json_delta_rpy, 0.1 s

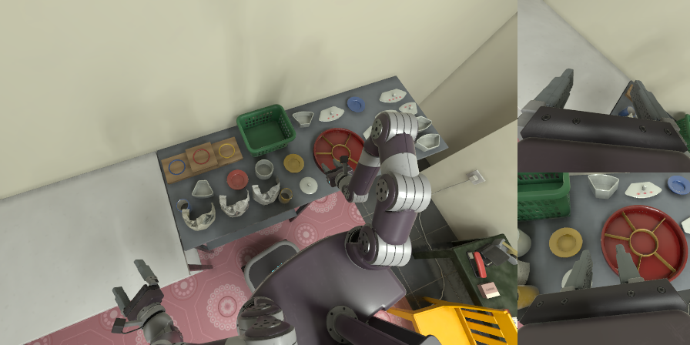R 363 -354 154, 69 -29 -66, -21 -96 20, 40. L 362 460 286, 93 22 -29, 31 -90 31, 94. Base. Camera 203 146 1092, 28 -22 -93, -53 -85 4

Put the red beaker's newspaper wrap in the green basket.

{"right": {"position": {"x": -0.2, "y": 0.4, "z": 0.2}}, "left": {"position": {"x": -0.2, "y": 0.5, "z": -0.1}}, "base": {"forward": 3.1, "left": 27.2, "turn_left": 0.0}}
